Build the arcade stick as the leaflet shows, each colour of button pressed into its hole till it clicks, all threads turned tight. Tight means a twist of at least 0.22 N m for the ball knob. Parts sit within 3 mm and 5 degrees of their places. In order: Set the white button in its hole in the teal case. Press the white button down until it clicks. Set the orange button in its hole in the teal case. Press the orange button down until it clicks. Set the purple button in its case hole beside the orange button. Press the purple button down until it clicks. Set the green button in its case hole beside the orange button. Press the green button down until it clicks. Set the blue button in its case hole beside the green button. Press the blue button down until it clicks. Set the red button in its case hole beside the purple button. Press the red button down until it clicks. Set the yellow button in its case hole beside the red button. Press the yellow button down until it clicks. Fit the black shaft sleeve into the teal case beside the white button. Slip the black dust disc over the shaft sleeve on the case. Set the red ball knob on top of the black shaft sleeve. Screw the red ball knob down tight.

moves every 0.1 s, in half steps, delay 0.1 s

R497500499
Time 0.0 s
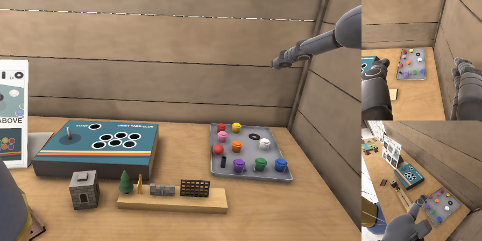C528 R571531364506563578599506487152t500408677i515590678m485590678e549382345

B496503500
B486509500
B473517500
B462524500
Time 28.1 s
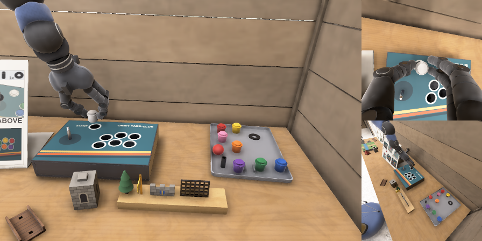C528 R433585420515590540599484499027t500475677i515523678m485525678e331446361

R502522501
R502524501
R500518500
R499516496
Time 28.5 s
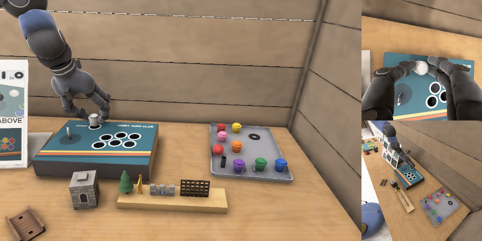C528 R434589421515590540599484499027t500475677i515523678m485525678e332450362

R499514496
R499510496
hold
hold
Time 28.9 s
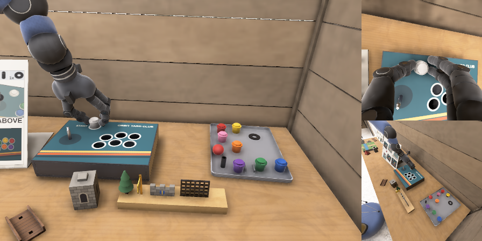C528 R434591420515590540599484499026t500475677i515523678m485525678e331453362

R499498498
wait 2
Rt500501500m500499500
Rt500501500m500499500
Rt500498500i500502500m500502500
Rt500497500i500503500m500503500
Rt500495500i500505500m500504500
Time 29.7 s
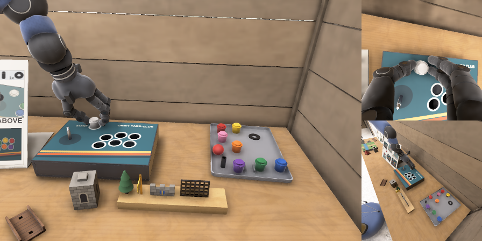C528 R434591420515590540599484499030t500474677i515525678m485527679e331452362

Rt500494500i500505500m500505500
Rm500503499
hold
Rt500498500
Rt500498499i500501500
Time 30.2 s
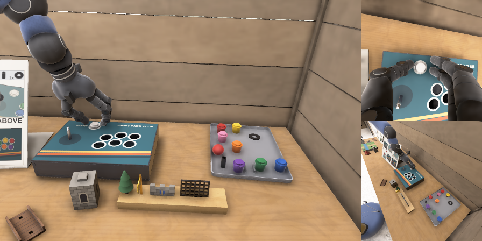C528 R434591420515590540599484499041t500467676i515530678m485531678e332452362

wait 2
Rt500501500
hold
R498486499501502502500
R496462499501506504500e506460498
R488456503503514510500
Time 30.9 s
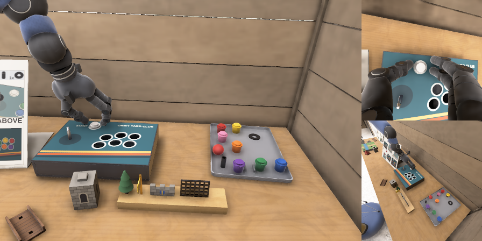C528 R433589421515590540599485498040t500468676i515530678m485531678e332449361

R481472507505522517500
R477490508505526519500
R481498507505524519500
R485502506504520515500
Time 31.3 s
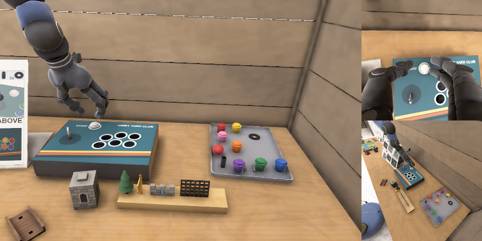C528 R429584422511591541598496482040t500468676i515530678m485531678e335441362

R490510503503514510500
R494520500502506506500e509506508
R498528499e510520512
R499526498e505524509
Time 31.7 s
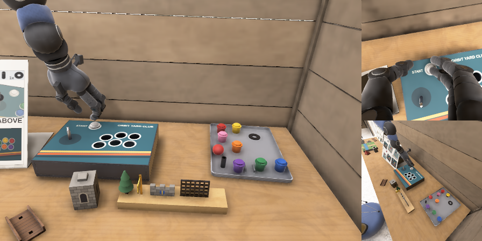C528 R427587424508590542596503474040t500468676i515530678m485531678e337442364

Re499512502
Rm500501502
hold
hold
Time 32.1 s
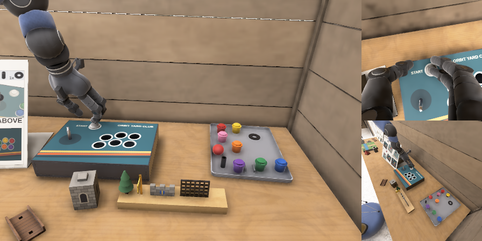C528 R428589424509591542597502474040t500468676i515530678m485530676e336443364

R519488495502502501500t500496500i500504500m500506503
R543470492502502499500m500507503
R578472488501502498500m500505501e553484533
R601486484499502496500m500501499
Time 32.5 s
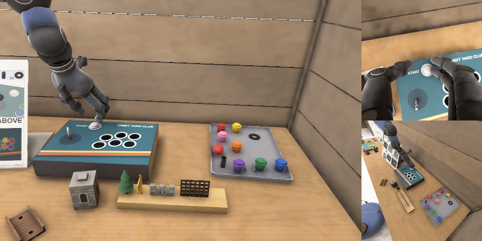C528 R434585423510590542596502473047t500465676i515534678m485535679e341441367

R614498484499502496500m500499499
R612500485499502496500
R612498485500502494500e579516544
R612498485500502494500
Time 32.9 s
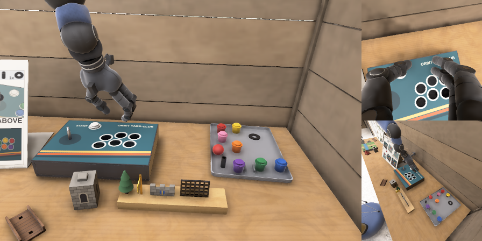C528 R457585420514590541596498472048t500464676i515534678m485535678e358444377

R614498484500504494500
R614500484498504494500
R614500484498502494500e582522533
R614500484500502494500e588524531
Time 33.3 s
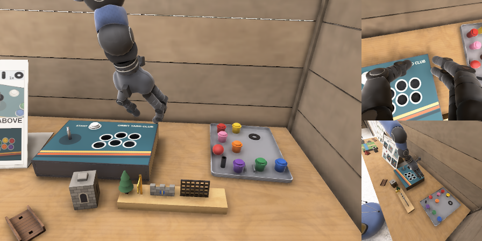C528 R482584418518590540595494470048t500464676i515534678m485535678e375448385

R612500485500502494500e587524527
R612500483500502494500e586526524
R613500482500504492500e585524520
R614498484e588524517
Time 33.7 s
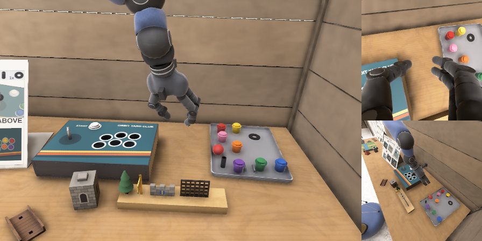C528 R506584415523589539594490468048t500464676i515534678m485535678e394453390

R612498485498502494500e587530515
R612500485498502494500e586528511
R610510485500502494500e585534507
R606518485500502494500e587536505
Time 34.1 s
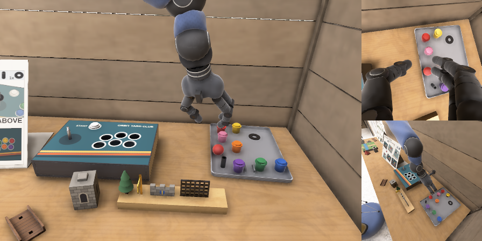C528 R530585413527589537593485467048t500464676i515534678m485535678e413459392

R584534487500502494500
R557542490
R527528494
hold
